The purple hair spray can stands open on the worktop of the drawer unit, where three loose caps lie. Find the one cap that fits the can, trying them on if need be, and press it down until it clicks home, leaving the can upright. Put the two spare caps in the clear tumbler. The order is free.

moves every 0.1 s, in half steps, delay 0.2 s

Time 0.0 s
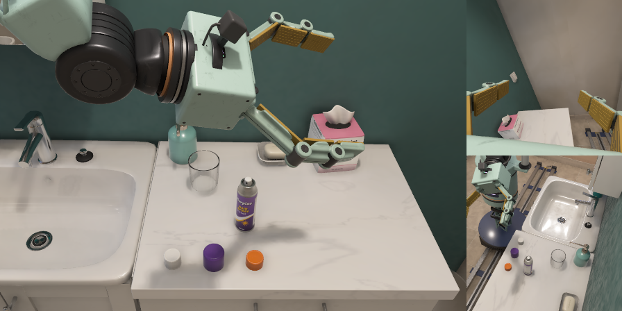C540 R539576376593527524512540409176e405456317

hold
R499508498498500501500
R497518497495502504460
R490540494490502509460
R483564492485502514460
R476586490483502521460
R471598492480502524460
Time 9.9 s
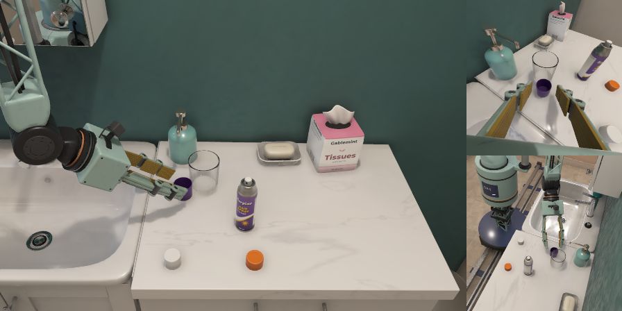C540 R464674430566567535547500412068e405500394

R502506501
R507514504500500500493
R513526509
R517530510
R515526508
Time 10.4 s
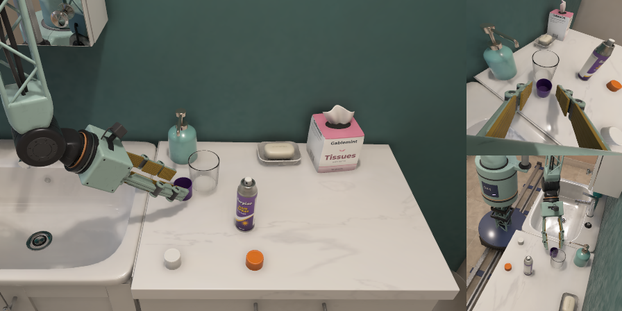C540 R465677431566567535547500412068e407502396

R512516507
hold
hold
R499500498500500500471
hold
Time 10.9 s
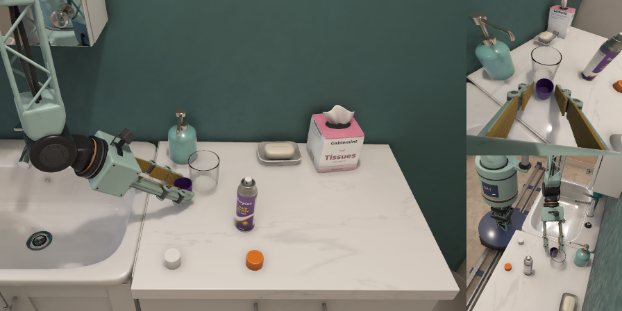C540 R468681432566567535547500412061e410506398

R500502500
hold
hold
hold
hold
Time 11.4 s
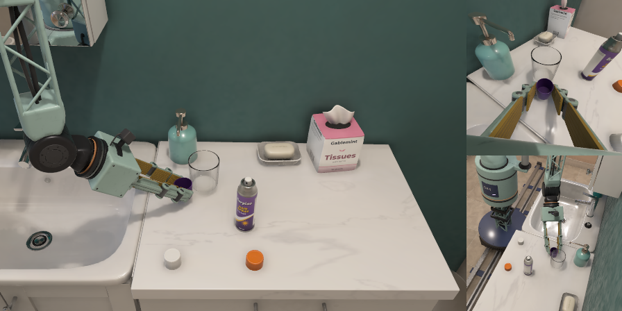C540 R468681432566567535547500412045e410506398

hold
R495490495
R490480488501502502500
R489468476499510504500
R495462468496520507500
R502466462493530512500
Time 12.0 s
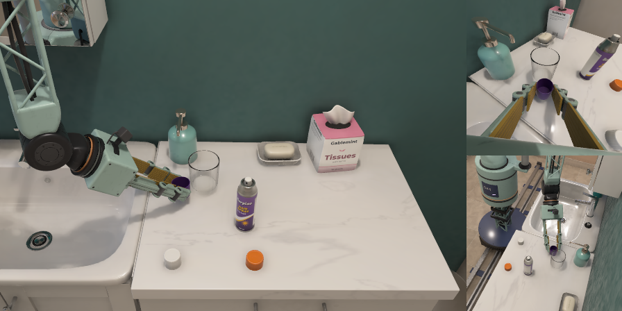C540 R466678430566567534546500411044e409504397

R508474462492534517500
R512482468491534521500
R510484470494534522500
R511488474496532522500
R512490476496528522500
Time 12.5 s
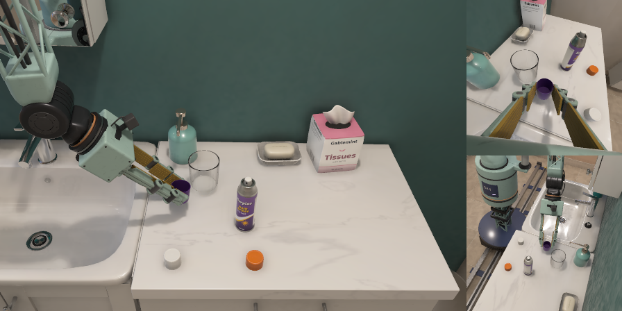C540 R468671421562577514521500402044e404491387

R513492478498526521500
R511494478500526521500
R513496480501524520500
R513494480501522520500
R513494480502522522500
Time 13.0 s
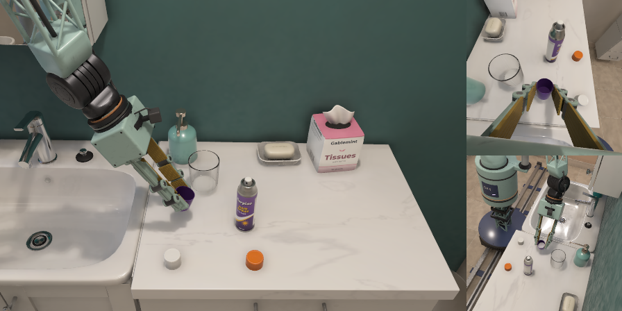C540 R471669414548588498496500400044e408485378

R513496480504522522500
R515498479504520522500
R515498479506518523500
R514500477506518523500
R514498477507516525500
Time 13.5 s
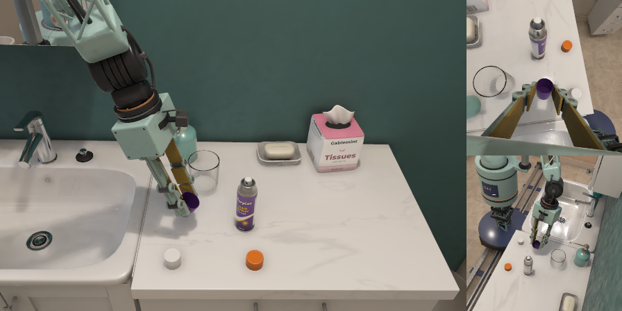C540 R475667409527596493474500403044e418483368

R514500475507512527500
R518500474509508526500
R520502474512506528500
R520502474513502532500
R521502469513500534500
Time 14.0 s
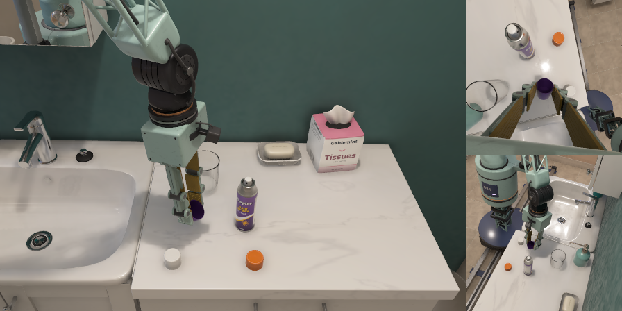C540 R479667402504600498465500406044e430484358

R524504468514500536500
R526506466516500537500
R528508465517500539500
R527510463517502539500
R529514461515502539500
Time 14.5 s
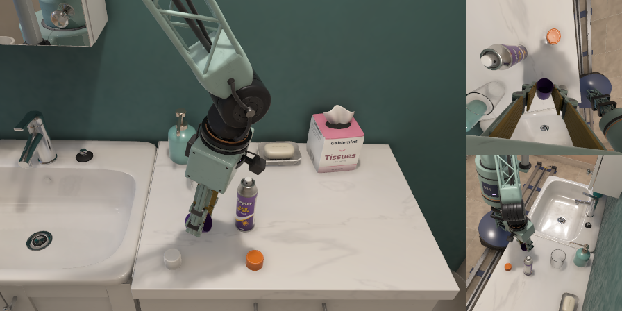C540 R485668395477597509465500406044e446489349

R531520460515500537500
R532528460515500537500
R531536460514500536500
R524544466510500528500
R514546475507500519500
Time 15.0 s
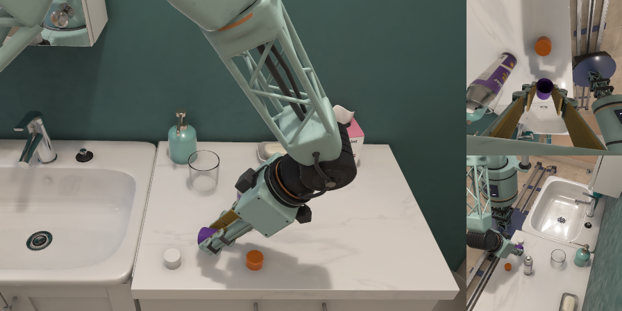C540 R495673385444580522465500406044e476512337

R507536488
R501520496
hold
hold
hold
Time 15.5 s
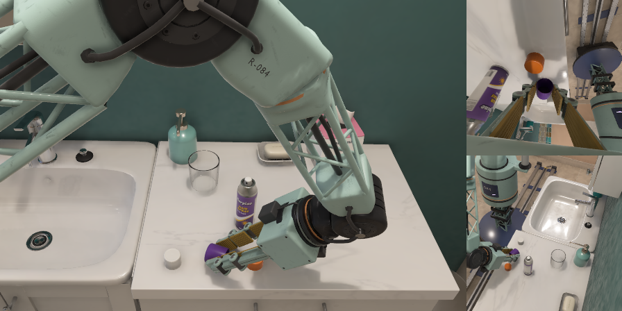C540 R497680382437574524464501407044e485524335

R499502498
hold
hold
hold
R500502500498500501517
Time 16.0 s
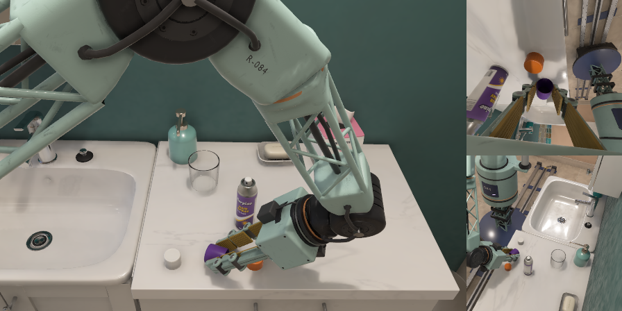C540 R497680382438574524464501407044e484523335

hold
hold
hold
R500500500500500500505
R500500500499500496500
R500496500498500492500
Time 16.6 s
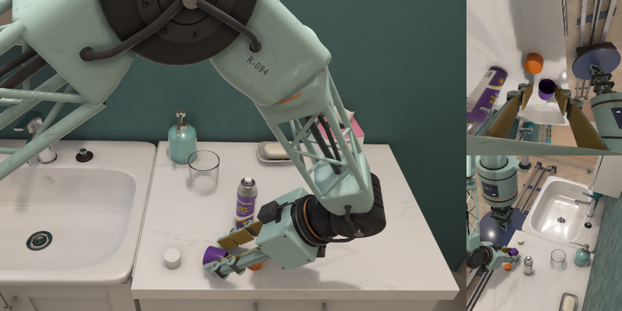C540 R497681382437574524464500407064e485523335

R498492501494500485500
R496492501492500477500
R493490504488500470500
R492492502486500464500
R493494504484500463500
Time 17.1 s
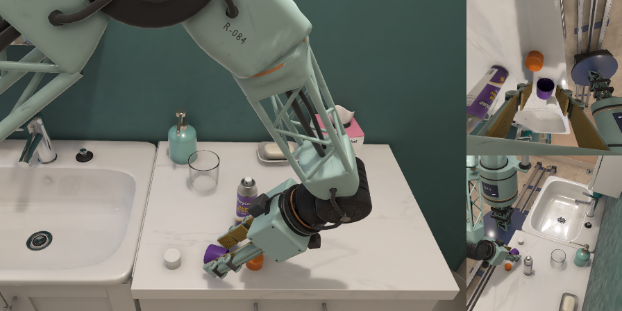C540 R496679382449584520464500407066e476512337

R493494504484498463500
R493496504484498463500
R494494502483500461500
R494494502483500461500
R493496504484498463500
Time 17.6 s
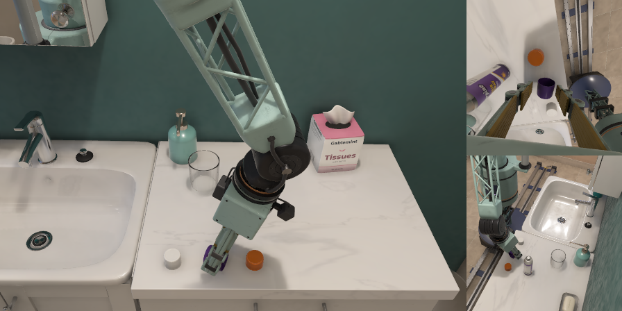C540 R494678382480598508464500407066e458496343

R493498504485498467500
R495498504486500471500
R496498501487500475500
R497498503490500478500
R497498503490500480500
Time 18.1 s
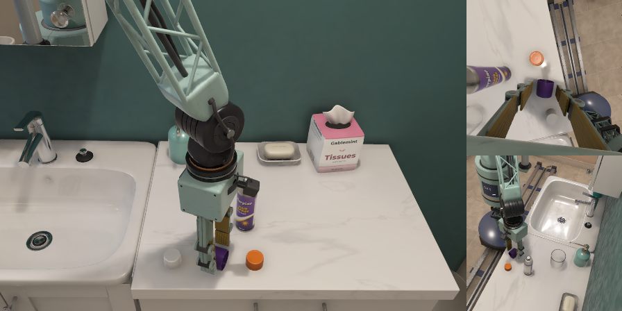C540 R493678383507600497464500407066e444489352

R497500503490500480500
R497500503491500482500
R496498501491500482500
R499498502490500480500
R497500503490500480500
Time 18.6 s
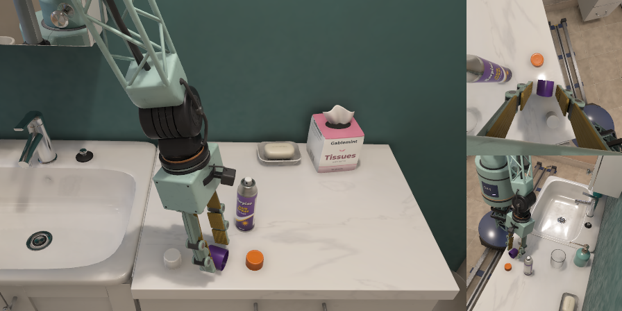C540 R492678383522597492464500407066e438488357

R496500501490500478500
R496498501489500474500
R495500504487500468500
R495500504486500464500
R493502504485500463500
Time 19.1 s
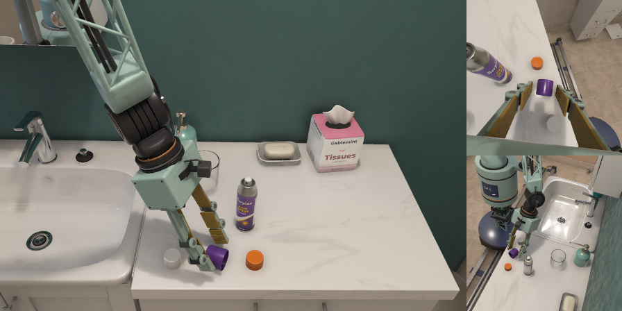C540 R491677384544588483464500407066e429491369

R493500504485500463500
R491502505484500465500
R493504504485502467500
R494506502488502472500
R496506501491500482500
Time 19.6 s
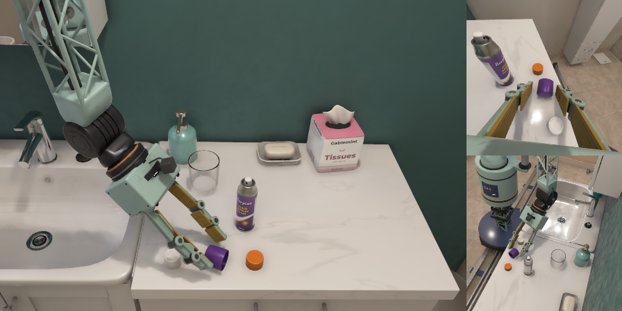C540 R489678385568569475465501406066e421503389

R499502498493500489500
hold
hold
hold
R500502500
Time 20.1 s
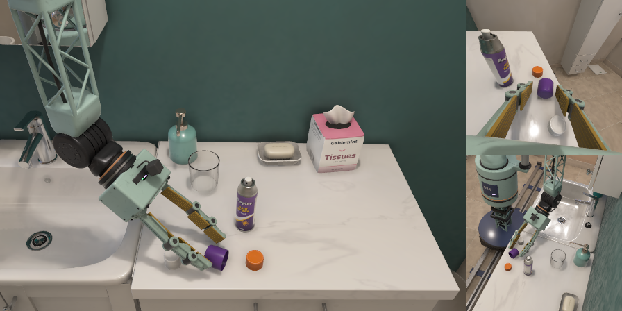C540 R488678385574562472464500407066e419509396

hold
R499502498
R499502498
hold
hold
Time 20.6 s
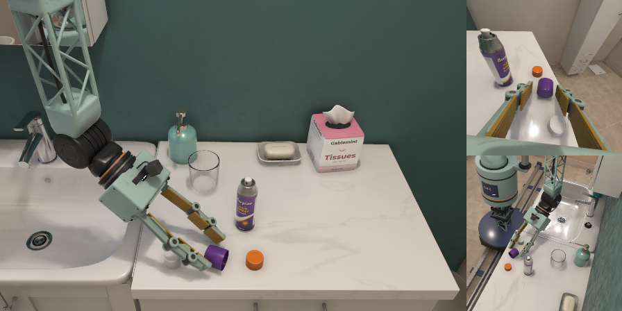C540 R488679385574561472464500407066e419510397

R503504497500500500495
R509510493
R510514491
R509512493
R505506496
hold
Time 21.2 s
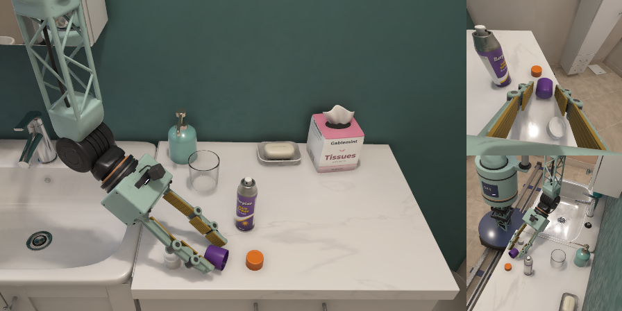C540 R490681384574562472464499407061e422512397

hold
R500500500500500500471
hold
hold
hold
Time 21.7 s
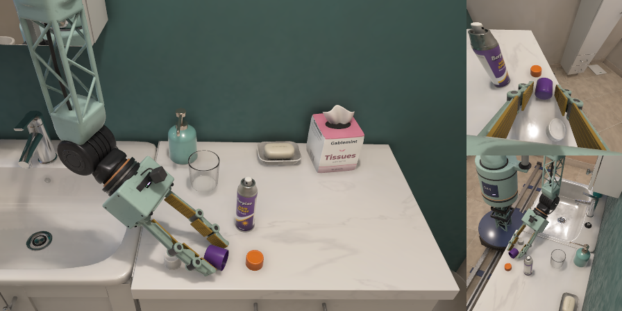C540 R490682383574561472464500407054e422512397

hold
hold
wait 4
R500498500
hold
hold
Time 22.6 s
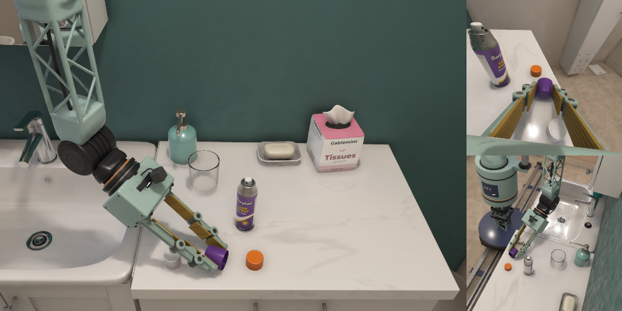C540 R490682383574561472464500407044e422512397

hold
R500488500
R500472500502500501500
R500454500506500513500
R502444499509502525500
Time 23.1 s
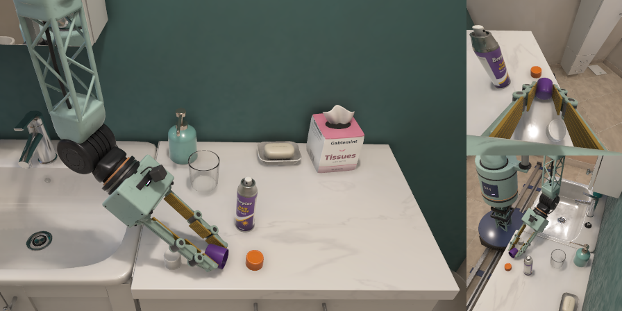C540 R490679383574562472464500407044e421509395

R502442501513502532500
R501444504516502535500
R504450505516500537500
R504454505516500535500
R506460507515500531500
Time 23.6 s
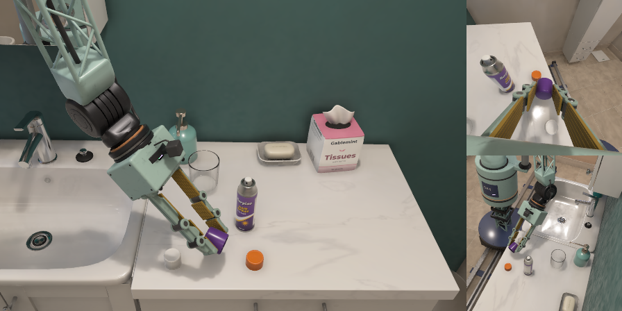C540 R490664384555581478463500407044e420485369

R506466507512500528500
R506472507511500526500
R504474507511502526500
R506474507511502524500
R507476509511500524500
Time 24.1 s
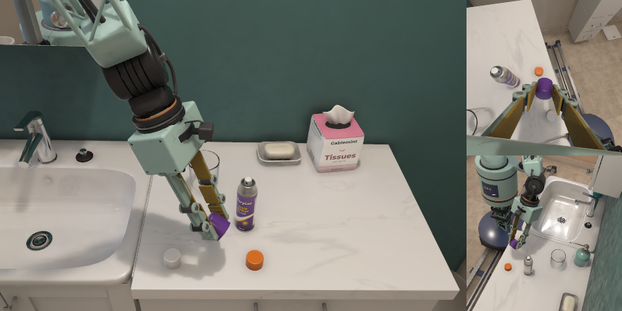C540 R491656385535593486463500407044e421476354

R507476509511500524500
R508474508513500525500
R509472510514500527500
R510472514515500531500
R513470517516500535500
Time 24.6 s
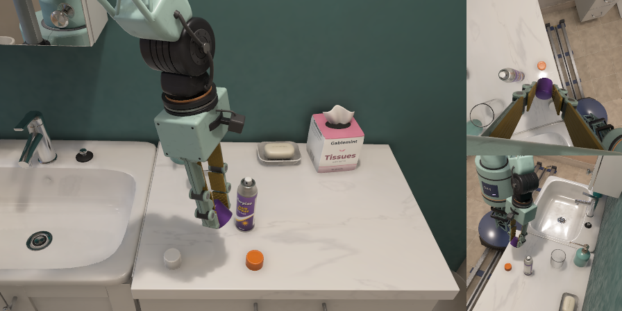C540 R493648387512599496462501408044e426473342

R518468520516502537500
R519470524517502539500
R522474527519500538500
R527478530519500538500
R530482533519502538500
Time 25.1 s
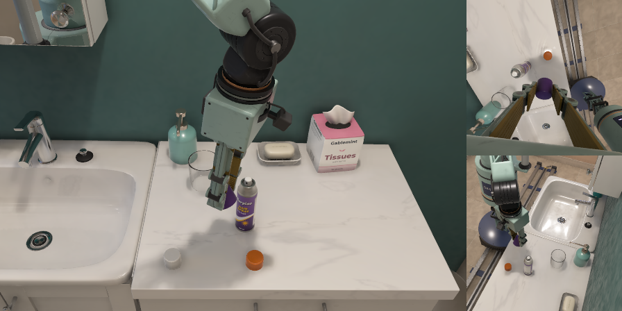C540 R497639393481598508461500408043e439479338

R535492536519502538500
R535500538518502536500
R538508539518502534500
R533512537514502527500
R524514527512502520500
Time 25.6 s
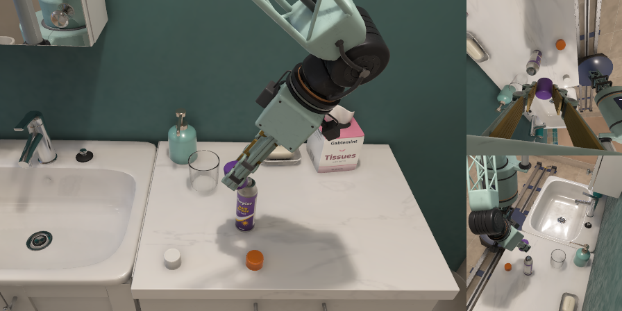C540 R506637403452585520461499408043e461498340

R513510517507502511500
hold
hold
R500502500
hold
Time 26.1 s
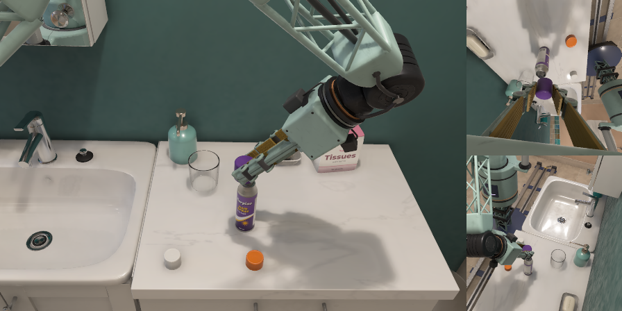C540 R510638407444579524460500408043e469507341

hold
R508498508
R514500515
R514516515
R509534510
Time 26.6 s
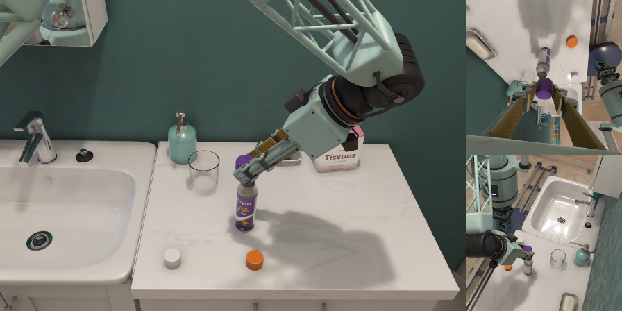C540 R511638408444579524460500408043e470508342

R505538505
R501534502
R500530500
R500530500
R500526500
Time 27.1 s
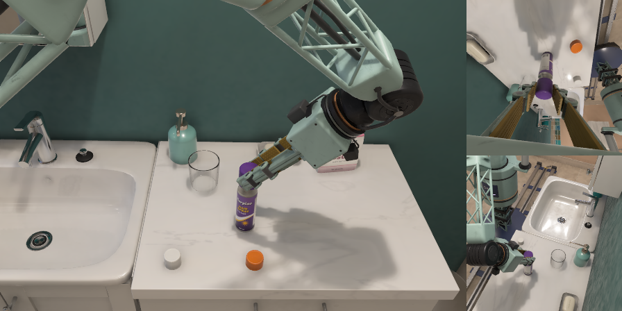C540 R513647409444579524460500408045e474514344

R500520500500500500500
R500516500
R500518500
R500518500
hold
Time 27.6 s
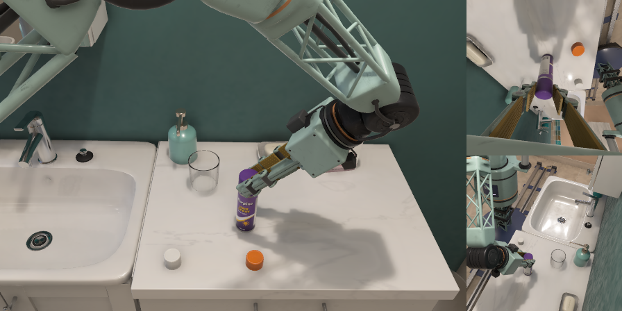C540 R513651409443578525460500408046e475516345

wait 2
R500514500
R500508500
R500500500
R500494500
R500490500
R498490501
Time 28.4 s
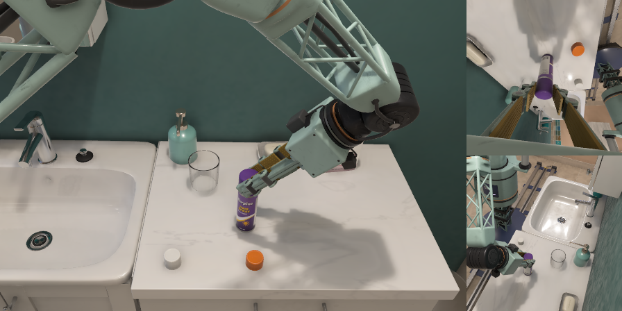C540 R513650409444579525460500408046e475515344

hold
hold
hold
R500502500
R500506500
R500508500
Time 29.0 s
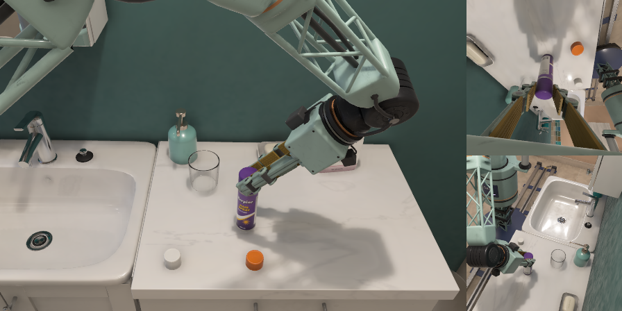C540 R513649410444579524460500408046e474515344

R502508499
hold
R500502500500500500529
hold
hold
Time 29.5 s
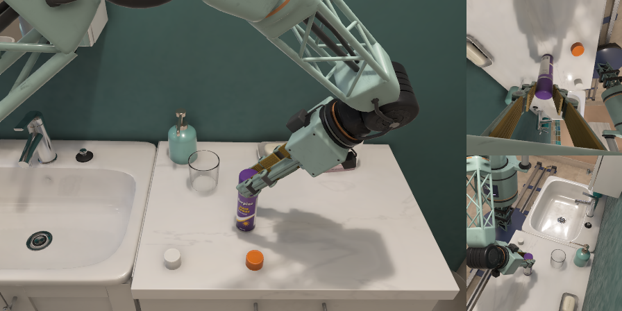C540 R513651409443579525460500408046e475516345

R500502500
hold
hold
hold
hold
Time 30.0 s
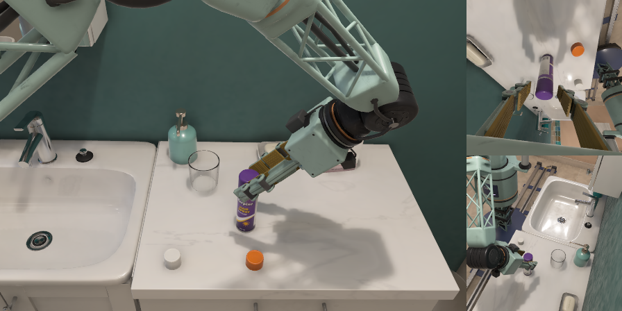C540 R513651409444579524460500408075e475516345

R490494503
R477486508499500496500
R456476514497496488500
R438468517494494479500
R425466513492490471500
R419470502490488465500
R425480490490488463500
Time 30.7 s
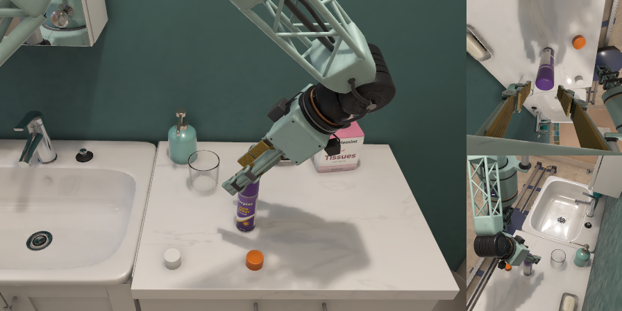C540 R502646412451585522462502407075e459499347

R430488480490488463500
R438498471488488466500
R443508468488488466500
R450516462488488466500
R455520456488488464500
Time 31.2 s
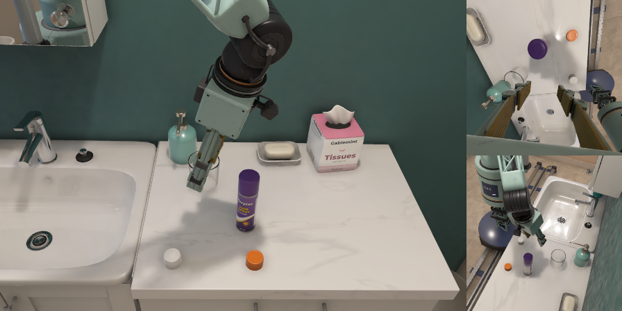C540 R483643407480597512474506404075e431477345

R461524455488490466500
R465526456489490468500
R473528462488492472500
R479526468490492478500
R484524471491494482500
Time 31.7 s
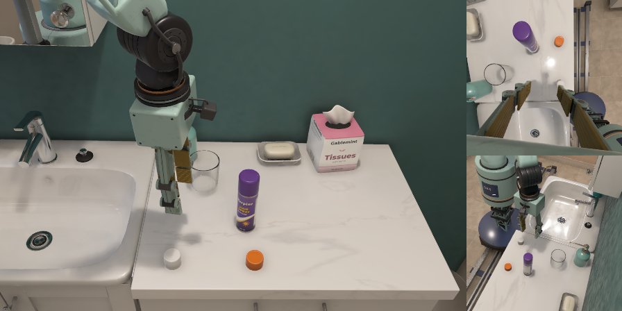C540 R472649396510599504485506401075e415468344

R487522475494496485500
R488520478494496487500
R490520480494496487500
R493520481495498489500
R493520481495498489500
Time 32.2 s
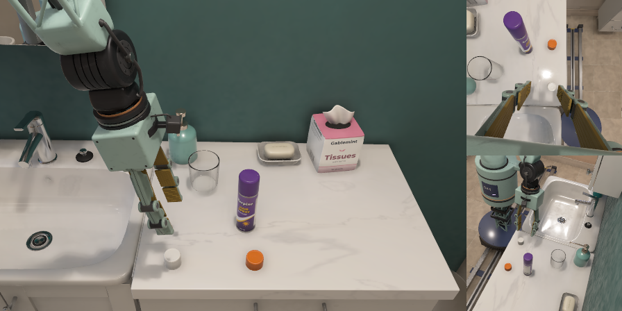C540 R468655389525597501491503400075e411469348

R493522483495498489500
R494522485497498490500
R496526485497498490500
R496528485497496490500
R495526491498498492500
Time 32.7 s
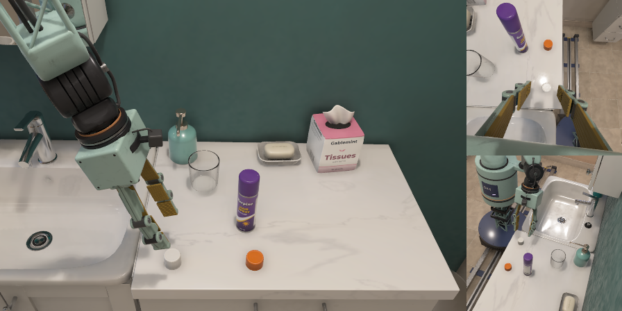C540 R466661384534594499493501400075e412472353

R497518497498498494500
R499510498
hold
hold
hold
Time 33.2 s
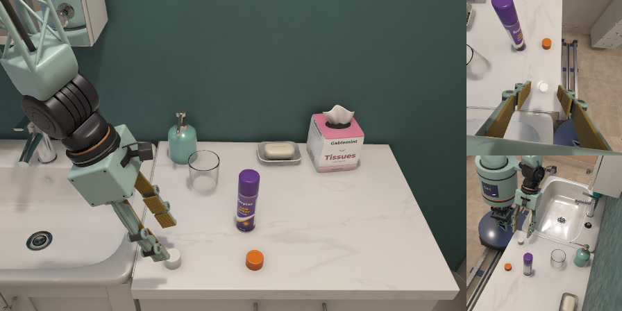C540 R465666382539592498496500400075e413475358

R500512500
R500528500500500500477
R506548500
R510558499
R513550501
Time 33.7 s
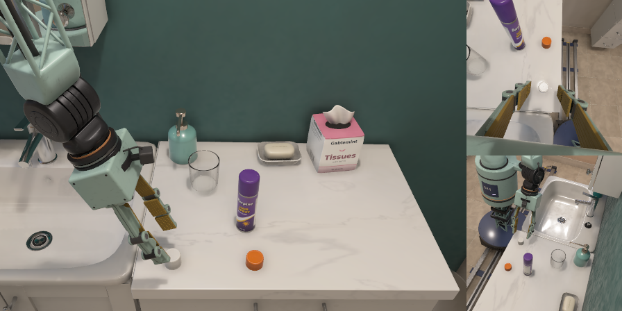C540 R466670383539592498496500400074e417479363

R508532500
R504514499
hold
hold
R500498500500500500477
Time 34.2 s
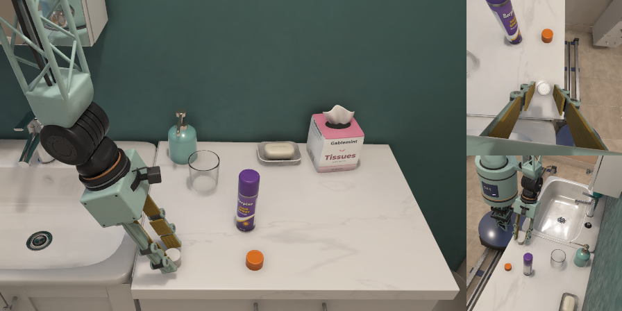C540 R468680382539592498496500400052e422486368

hold
R500500500
hold
hold
hold
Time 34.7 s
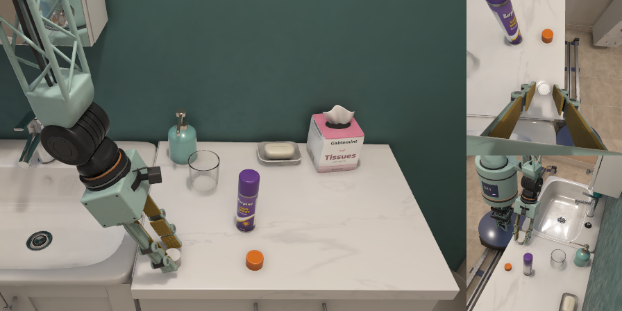C540 R468680382539592498495500400037e422486368

hold
hold
R501488502500500500490
R501472504
R503448510
R506434521
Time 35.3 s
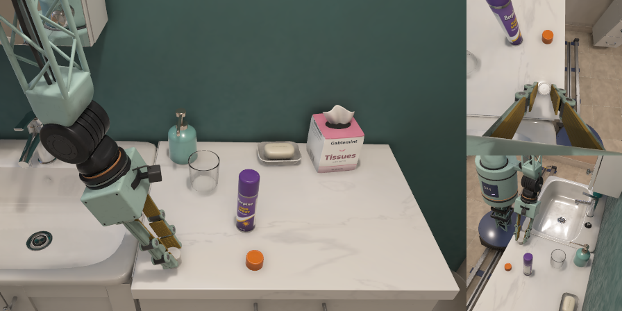C540 R468678383539592498496500400036e422485367

R509432533
R512438542
R514450544499498504500
R514458542500494506500
R514466544500492508500
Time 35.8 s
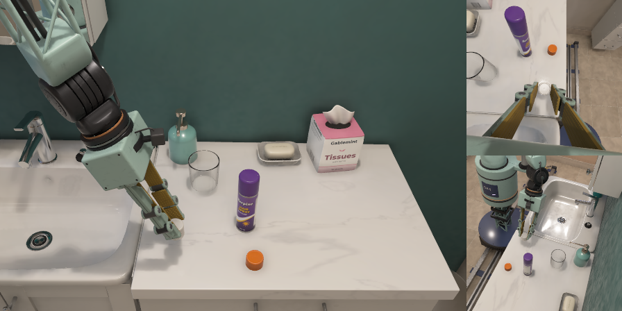C540 R470660391537593498496499400036e411473357

R513470546500492508500
R515472548501492510500
R516476550501490512500
R516478552500490515500
R518480559500488515500
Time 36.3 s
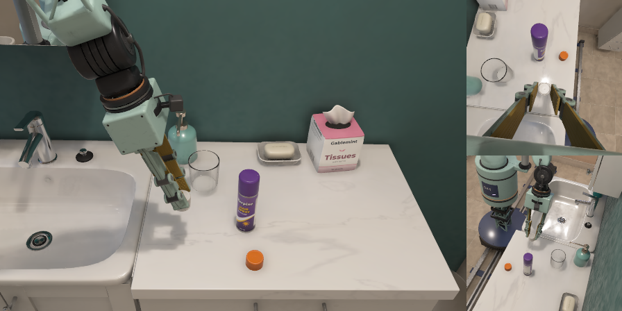C540 R474652404529596499503498400036e410472355

R521482569500486516500
R523484577501484518500
R525490591500482523500
R528500600500482523500
R529512596501484520500
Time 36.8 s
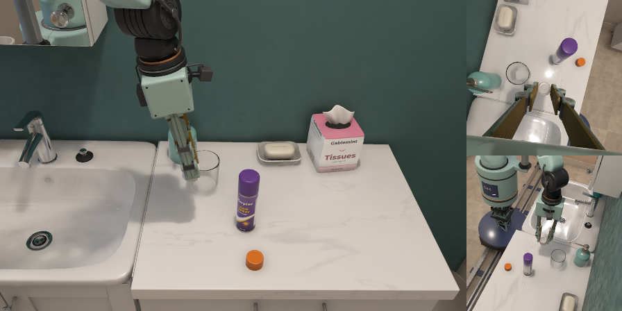C540 R478647421515599499515497401036e415476358

R525520582504486515500
R517522555505492509500
R509518531505496503500
R505510511504498499500
hold
